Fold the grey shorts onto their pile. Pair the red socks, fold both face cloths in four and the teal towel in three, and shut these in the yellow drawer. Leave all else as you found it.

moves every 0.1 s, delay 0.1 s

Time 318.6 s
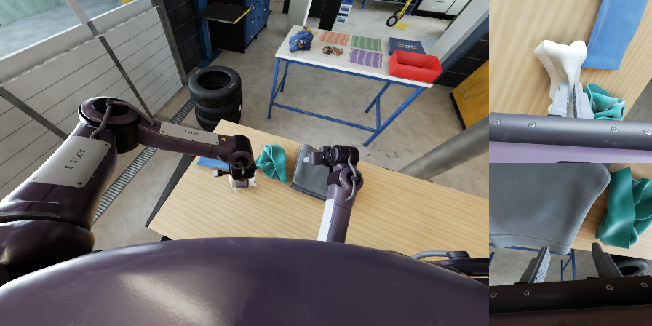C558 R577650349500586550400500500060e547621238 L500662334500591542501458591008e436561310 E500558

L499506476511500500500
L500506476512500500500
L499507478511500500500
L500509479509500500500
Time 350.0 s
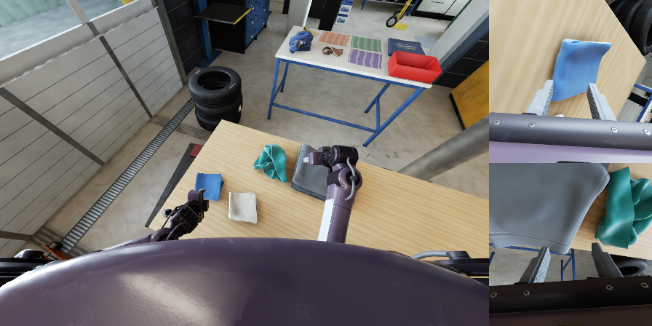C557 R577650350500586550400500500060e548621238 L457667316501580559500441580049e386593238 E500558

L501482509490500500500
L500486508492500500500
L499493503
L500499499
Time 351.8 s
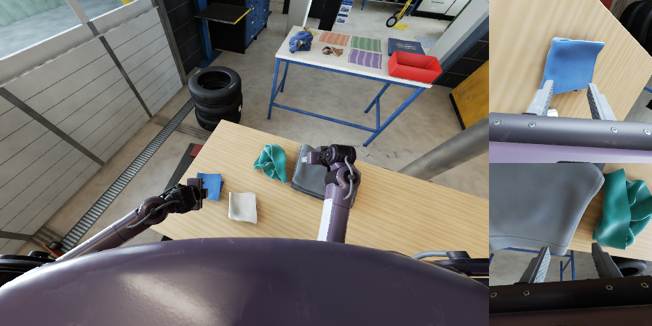C557 R570651350499589546400499499060e550621239 L457662320500587550500450587049e391598233 E500558

R461510497492500502500
R458514491491500500500
R462517485490500499500
R468517483490500499500 L501499499
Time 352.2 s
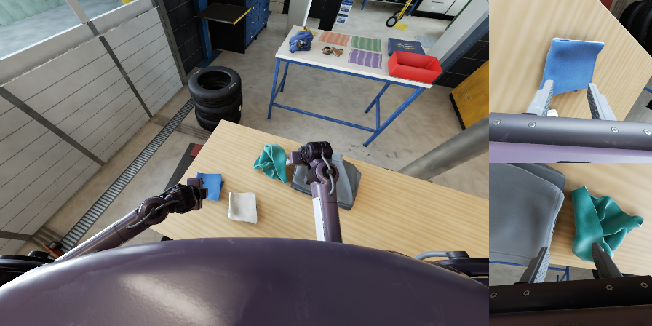C557 R555657347499594535400499500060e558622238 L457662320500587550500450587049e391598233 E500558

R477514485492500499500
R487508489496500499500
R495503495
hold
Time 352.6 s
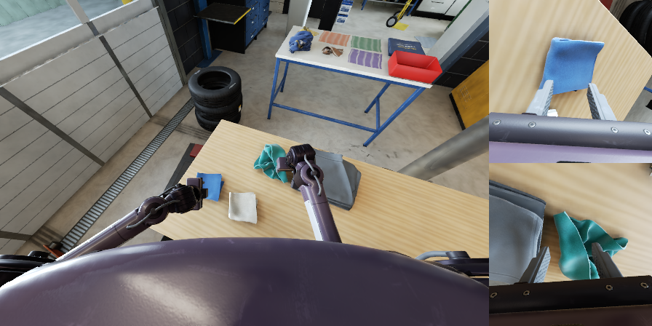C557 R548661342500596528400500500060e562622238 L457661320500587550500450587049e391598233 E500558

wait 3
R501500499
hold
R501500499
hold
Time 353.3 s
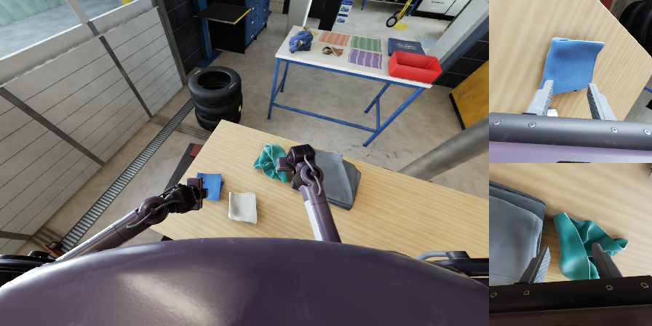C557 R548661342500596528400500500060e561622238 L457661320500587550500450587049e391598233 E500558

hold
R501499499500497499500
R501500498500494497496
R502501498500490495500
R502501498500487494494
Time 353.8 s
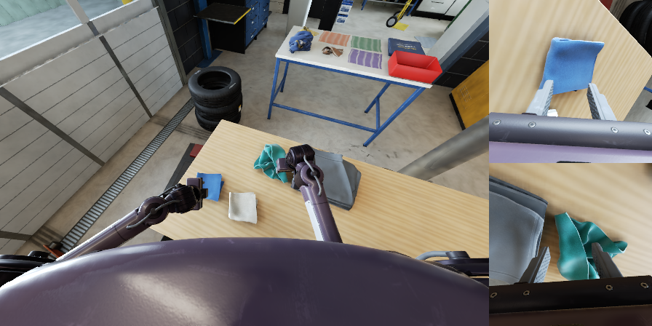C557 R548662342502596528401505491060e563621238 L457661320500587550500450587049e391598233 E500558

R502502497500485494500
R501504497500485494497
R501505497500486494500
R502505498500486494497
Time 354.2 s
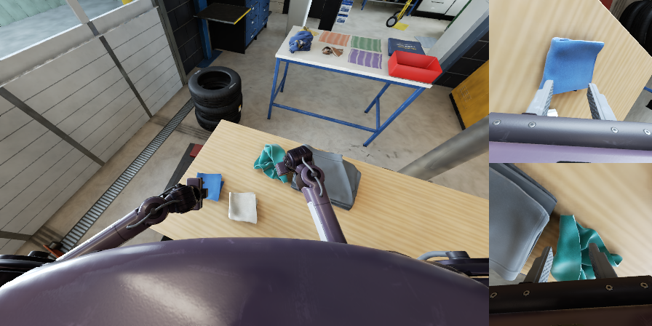C557 R549663341505596528406514469052e567621238 L457661320500587550500450587049e391598233 E500558

R502506498500485494500
R501507498500485494500
R501508498500486494500
R502508498501486493495
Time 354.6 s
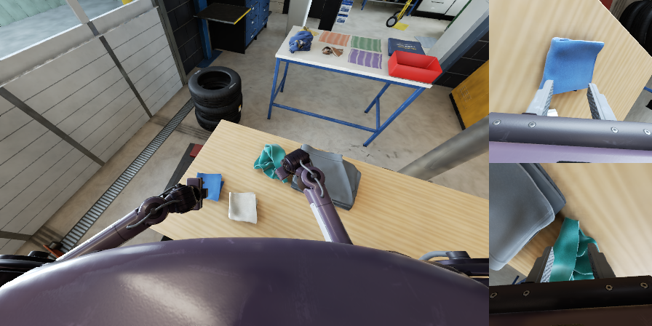C557 R549667341508595530417523449049e572620239 L457661320500587550500450587049e391598233 E500558

R501508497501485493500
R501508497500485494497
R502508498499486494500
R502509498499486494496
